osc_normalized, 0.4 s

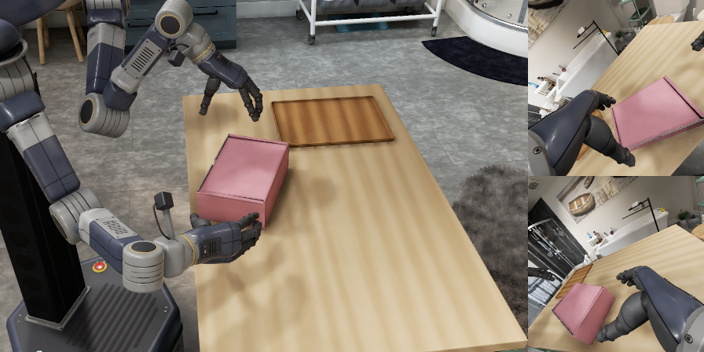R 539 -232 978, -24 89 -38, 97 26 0, 96, tips 15 -12 123, 21 106 124, 4 106 125, -13 107 122, -27 102 104. L 458 34 1045, 0 0 -100, -99 -14 0, 96, tips 15 12 123, 21 -105 124, 4 -107 125, -13 -107 122, -28 -105 102. Base. Camera 871 -1087 1783, -23 76 -61, 96 29 1

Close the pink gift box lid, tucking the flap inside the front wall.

done
